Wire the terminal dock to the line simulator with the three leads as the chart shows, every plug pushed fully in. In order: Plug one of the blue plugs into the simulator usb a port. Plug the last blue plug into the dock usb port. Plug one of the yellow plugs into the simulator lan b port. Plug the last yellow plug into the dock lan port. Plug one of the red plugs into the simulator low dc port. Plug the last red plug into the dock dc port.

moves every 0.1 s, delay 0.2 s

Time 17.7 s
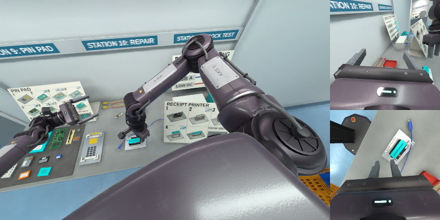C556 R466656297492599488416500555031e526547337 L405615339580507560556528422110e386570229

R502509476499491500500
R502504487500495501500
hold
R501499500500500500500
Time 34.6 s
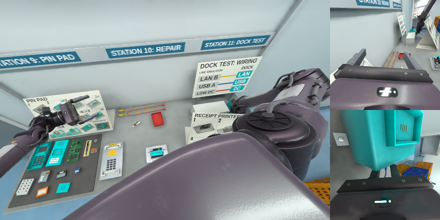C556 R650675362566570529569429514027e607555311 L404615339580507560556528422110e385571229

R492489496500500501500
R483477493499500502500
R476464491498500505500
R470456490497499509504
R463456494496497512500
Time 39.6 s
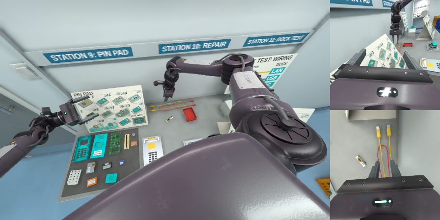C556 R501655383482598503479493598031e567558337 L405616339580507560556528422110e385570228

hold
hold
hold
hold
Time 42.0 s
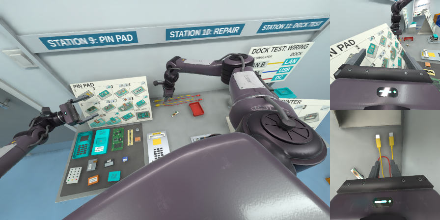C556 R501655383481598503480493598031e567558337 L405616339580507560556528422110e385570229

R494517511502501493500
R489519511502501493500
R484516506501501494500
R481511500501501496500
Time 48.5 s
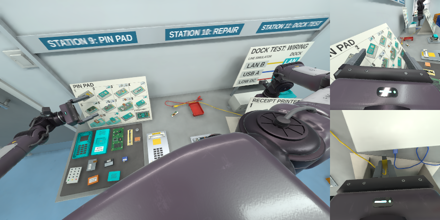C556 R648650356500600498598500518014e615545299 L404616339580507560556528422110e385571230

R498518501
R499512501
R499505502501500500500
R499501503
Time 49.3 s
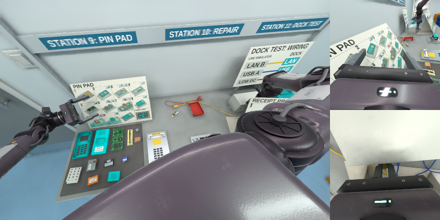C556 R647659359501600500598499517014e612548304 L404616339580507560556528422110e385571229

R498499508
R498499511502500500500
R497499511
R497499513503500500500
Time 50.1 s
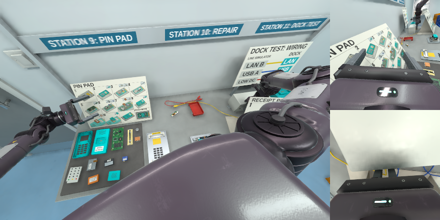C556 R646659364500600501599500517014e610550309 L404616340580507560556529422110e385571231

R500499497
hold
R499499498
hold
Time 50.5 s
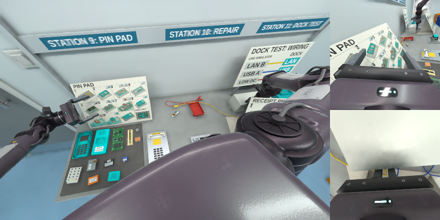C556 R647659362500600503599500517014e612548305 L404616339580507560556528422110e385571229

R499499498500500500513
hold
hold
hold
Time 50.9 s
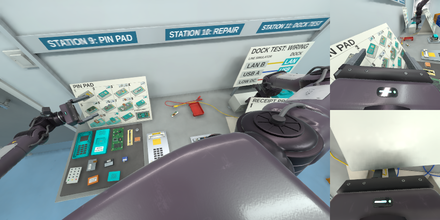C556 R646659362500600503599500517019e612548305 L404616339580507560556528422110e385571229

hold
hold
hold
R500487497
R499473495500498500500
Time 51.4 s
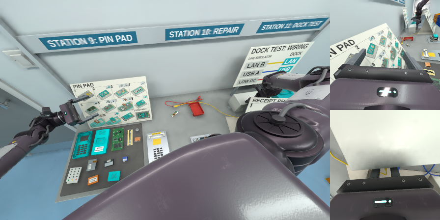C556 R646659362500600503599500517027e612548305 L404616339580507560556528422110e385571229

R494461495500493500500e511494481
R485457498500488500504
R471465505500482501500
R459478511501477500500
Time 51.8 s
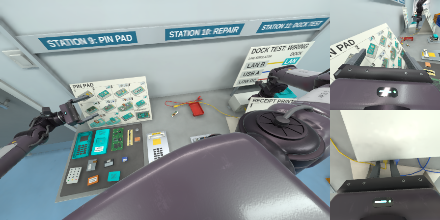C556 R645647361500600503597500524027e616545296 L404616339580507560556528422110e385571229

R451489514501476500500
R448495513501477501500
R447499510502478502500
R447500509502478502500
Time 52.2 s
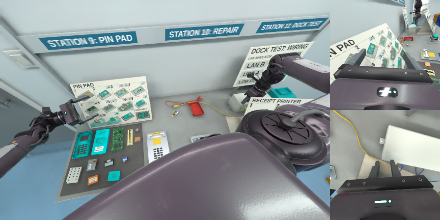C556 R627639366498600504584499555031e617543294 L404616339580507560556528422110e385571230

R446501508501478502500
R445503508501479502500
R444505507501479502500
R444505506501479502500
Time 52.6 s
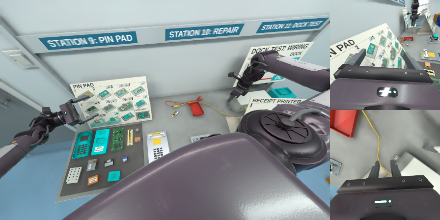C556 R603639370494600505561500579031e615544299 L404616339580507560556528422110e385571229

R445505505501480502500
R445506504501480502500
R445508503501480502500
R445508503501480502500
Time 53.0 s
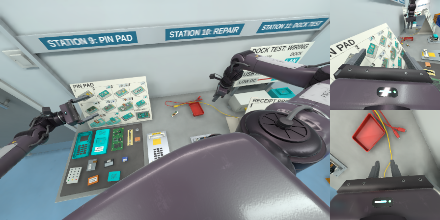C556 R575643373490599503529500596031e610547307 L404616339580507560556528422110e385571229

R445509503500480502500e476507530
R445511503500481502500
R445512503501481501500
R447515500500481501500
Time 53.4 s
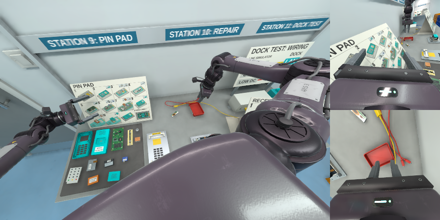C556 R554647375487599500502500600031e601550319 L404616339580507560556528422110e385571229

R451515501500483501500
R458514502500485501500
R469511501500489501500
R479508500500493501500
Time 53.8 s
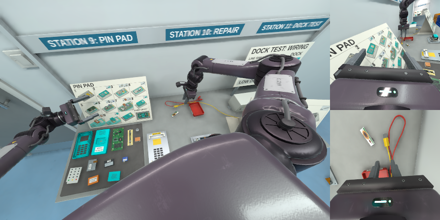C556 R532654375486599496475500597031e586555329 L405616339580507560556528422110e385571229

R490504499500496501500
hold
hold
hold
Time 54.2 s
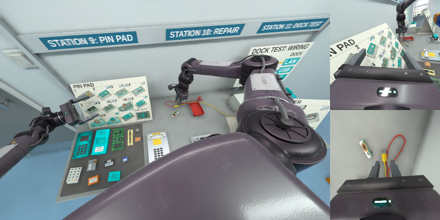C556 R524657376485599494466500594031e582557331 L405616339580507560556528422110e385570229

hold
R500508499501501499500
R500516498501501498500
R500518497
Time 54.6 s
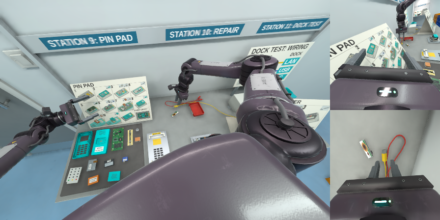C556 R524658376486599495466500594031e581557332 L405616339580507560556528422110e385571229

R500516498
R500513498
R500510498
hold
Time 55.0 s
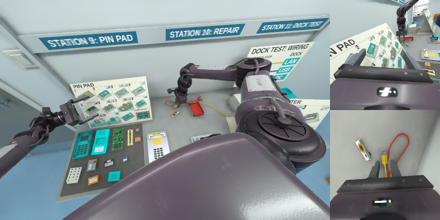C556 R524665376487599495467500594031e579560332 L405616339580507560556528422110e385571229

hold
R500499499500501500469
hold
hold
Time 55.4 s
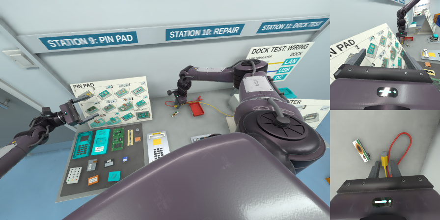C556 R524667375487599495467500594031e578561332 L405616339580507560556528422110e385571229

hold
hold
hold
hold
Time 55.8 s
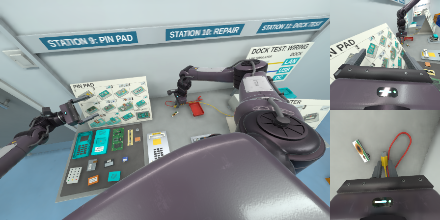C556 R524667375487599495468500595016e578561332 L405616339580507560556528422110e385571229

hold
R502486498
R504472498501502500500
R509459497501507500500
R514450494500512500500
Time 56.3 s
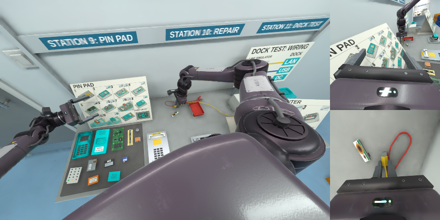C556 R524663375487599496468500595015e582558331 L405616339580507560556528422110e385571229

R519448491499517500500
R522452486499521500500
R524460481499525500500
R523469478500526500500
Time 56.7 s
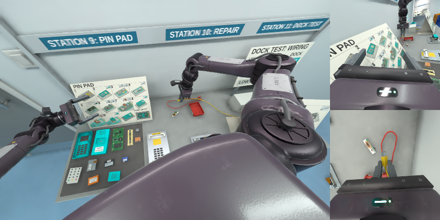C556 R531643373486599499489499599015e595551324 L405616339580507560556528422110e385571229

R520479476500525500500
R517487476500522501500
R512494480500517501500
R507498486500511500500
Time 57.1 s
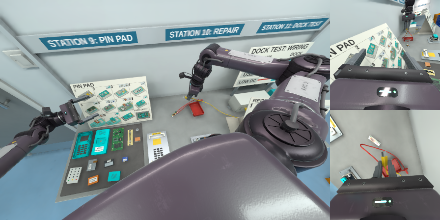C556 R540631364486599505526499596015e607547312 L405616339580507560556528422110e385571229

R503499492500505500500
hold
hold
hold
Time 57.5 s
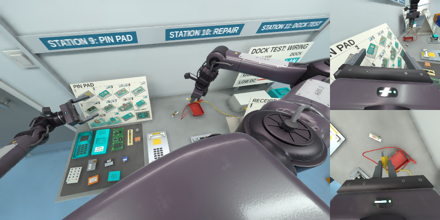C556 R543630359486599507540499592015e609546309 L405616339580507560556528422110e385571229

hold
hold
hold
hold
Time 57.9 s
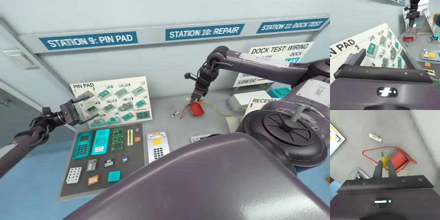C556 R543630359486599507540499592015e609546309 L405616339580507560556528422110e385571229

B499499500
B497493500
B494483500
B490473500
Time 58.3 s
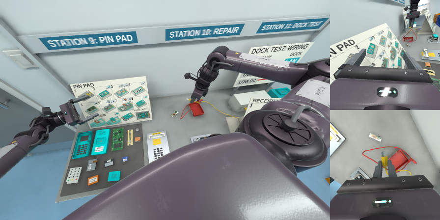C556 R543630359486599507540499592015e611546309 L405616339580507560556528422110e386571229

B486465500
B483458500
B480451500
B478446500
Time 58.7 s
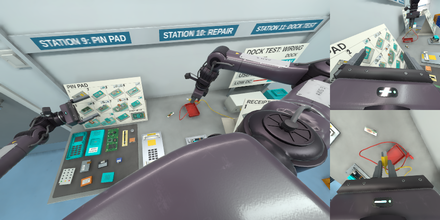C556 R544630359486599507540499592015e610546309 L405616339580507559556528422110e386570229

B477444501
B477443501
B477442500
B478443500
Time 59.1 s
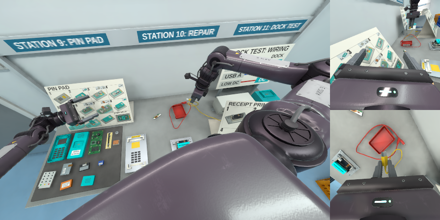C556 R543630359486599507540499592015e613546310 L405616339580507560556528422110e388571230

B479447500
B481452500
B483459500
B486466500
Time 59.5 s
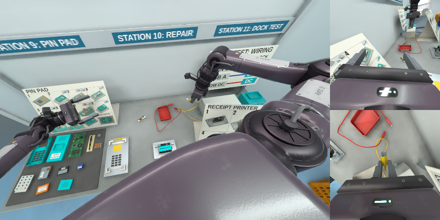C556 R543630359486599507540499592015e611546309 L404616339580507560556528422110e387571229

B490474500
B494484500
B497493500
hold
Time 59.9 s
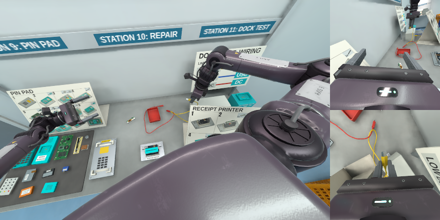C556 R542630359486599507540499592015e608547309 L404616339580507560556529422110e384571229

hold
hold
hold
hold
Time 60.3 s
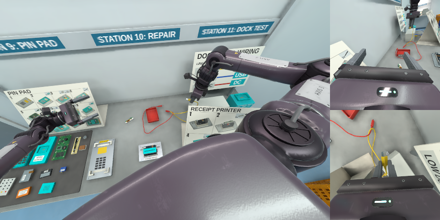C556 R543630359487599507540499592015e610546309 L404616339580507560556528422110e386571229

hold
hold
hold
hold
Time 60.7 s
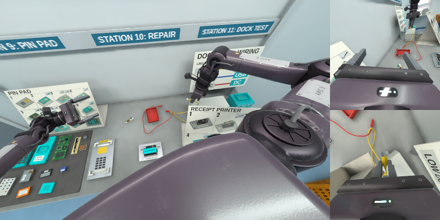C556 R543630359486599507540499592015e609546309 L404616339580507560556528422110e385571229

R509500497500504499500
R521501495501510497500
R533502494501515496500
R542502494502518494500
